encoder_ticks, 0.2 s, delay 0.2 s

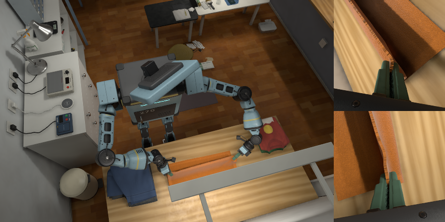R joints 87 19 -115 104 36 -49 16, 438 15 876, 44 35 -83, 88 0 47, 3. L joints 56 71 -76 69 140 -55 172, 438 468 870, 30 -64 -71, -30 64 -71, 3. Torso joints 515. Base. Camera 704 -69 2414, -43 10 -90, 23 97 -1
3039,2264,743,3226,2458,1488,2227,3,2680,2856,1181,2831,3646,1426,4002,3,515,0,0,2048

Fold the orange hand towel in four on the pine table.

2979,2264,736,3261,2298,1412,2297,0,2631,2887,1179,2886,3673,1499,4003,0,515,0,0,2048
